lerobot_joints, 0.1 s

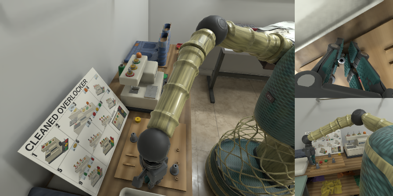R joints 111 -16 58 64 -52 -69 30, 743 354 22, -1 0 -100, 59 -81 0, 14. Torso joints 469. Base. Camera 750 582 617, 4 -75 -66, -100 -5 0
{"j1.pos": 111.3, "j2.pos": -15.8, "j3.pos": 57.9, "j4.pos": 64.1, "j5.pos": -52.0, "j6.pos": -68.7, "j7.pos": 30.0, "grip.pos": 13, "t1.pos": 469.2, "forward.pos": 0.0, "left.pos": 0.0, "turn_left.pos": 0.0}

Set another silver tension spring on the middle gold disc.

{"j1.pos": 111.7, "j2.pos": -15.7, "j3.pos": 58.0, "j4.pos": 64.1, "j5.pos": -51.8, "j6.pos": -68.9, "j7.pos": 29.9, "grip.pos": 9, "t1.pos": 469.3, "forward.pos": 0.0, "left.pos": 0.0, "turn_left.pos": 0.0}
